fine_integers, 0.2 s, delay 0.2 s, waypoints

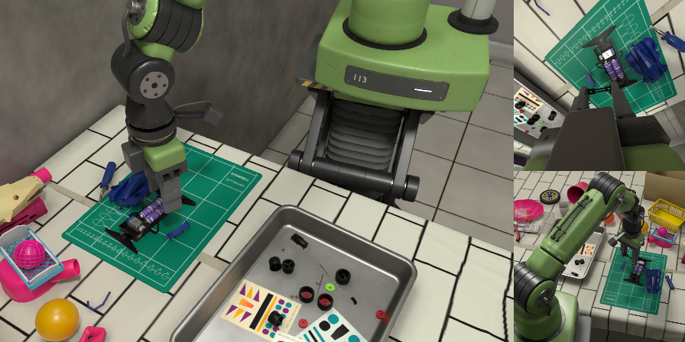R 406 -267 81, -1 0 -100, -61 -79 0, 42. Camera 863 32 630, -69 -22 -69, -32 95 1
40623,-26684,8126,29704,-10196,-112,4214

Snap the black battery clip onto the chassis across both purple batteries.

39392,-30535,4641,30960,-5273,-53,3246
